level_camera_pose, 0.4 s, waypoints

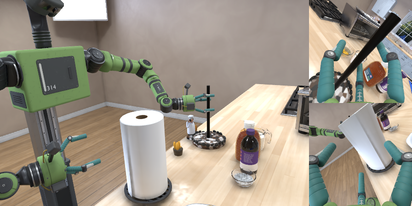R -212 321 605, 80 0 61, 61 -1 -80, 102. L 266 321 1072, 100 0 3, 1 -87 -50, 71. Camera 545, -2 28 96, 100 7 0
R447580401580500561561499420102 L567580518600500503501413450071

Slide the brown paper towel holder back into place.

L560578517600500503501413450100
